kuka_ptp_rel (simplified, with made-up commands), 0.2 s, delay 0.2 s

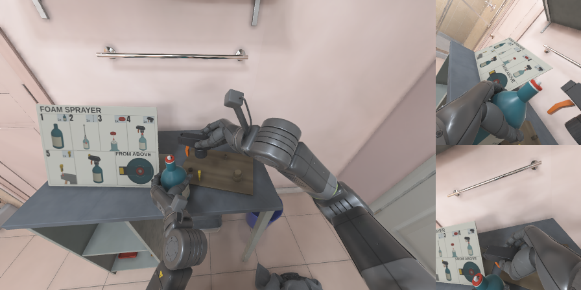R joints 70 29 -41 128 38 -87 105, 510 -24 233, 28 76 -58, 95 -32 3, 21, tips 17 29 124, 23 64 126, 4 64 125, -12 63 122, -28 61 109. L joints 16 -3 -42 125 -64 -76 127, 501 70 103, 94 -29 -18, -30 -95 -2, 71, tips 16 2 125, 21 -83 125, 5 -84 126, -12 -87 122, -27 -87 109. Torso joints 174. Base. Head -9 29. Camera 171 -16 486, 77 -13 -62, -15 -99 2

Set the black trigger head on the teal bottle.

R: PTP_REL {A1 3.24, A2 -5.92, A3 -2.58, A4 -2.68, A5 -2.43, A6 -2.96, A7 2.21}
R: GRIP(5.6)
L: PTP_REL {A1 -0.11, A2 0.07, A3 0.00, A4 -0.19, A5 -0.04, A6 0.10, A7 0.24}
L: GRIP(55.8)
SET_torso({t1 1.0})
